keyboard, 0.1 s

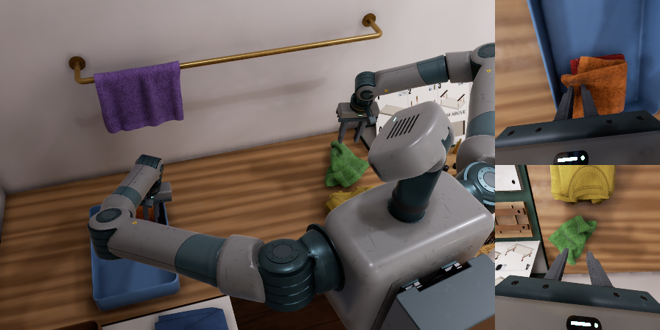R 353 1116 1168, -4 99 13, -100 -3 -9, 46. L -327 1257 915, -12 99 -3, -96 -13 -25, 18. Base. Camera 2099, 0 73 68, 100 0 0

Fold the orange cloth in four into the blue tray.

L> x6
